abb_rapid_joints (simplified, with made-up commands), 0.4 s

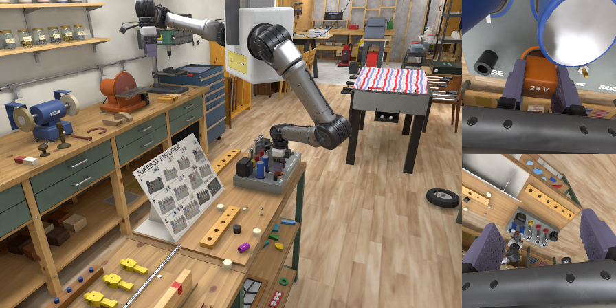R joints 106 45 -87 121 -73 97 -103, 415 -170 627, 0 0 -100, 0 -100 0, 94. L joints -29 32 -75 114 -21 -78 36, -76 96 106, 0 0 -100, -71 -71 -1, 33. Torso joints 660. Base. Camera 624 1345 808, -32 -86 -41, -93 36 -2
T_ROB_R: MoveAbsJ [105.8,45.2,-86.7,121.1,-72.8,96.5,-102.8], v10, fine, tool0;
T_ROB_R: g_MoveTo 94.0;
T_ROB_L: MoveAbsJ [-29.1,31.6,-74.7,114.1,-21.2,-77.7,36.0], v10, fine, tool0;
T_ROB_L: g_MoveTo 33.3;
Set_torso [659.6];
Set_base [0.0,0.0,0.0];

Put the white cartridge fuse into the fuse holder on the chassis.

T_ROB_L: MoveAbsJ [-29.2,31.7,-74.7,114.7,-21.0,-78.0,35.8], v10, fine, tool0;
T_ROB_L: g_MoveTo 47.0;
Set_base [-0.1,-0.1,0.0];
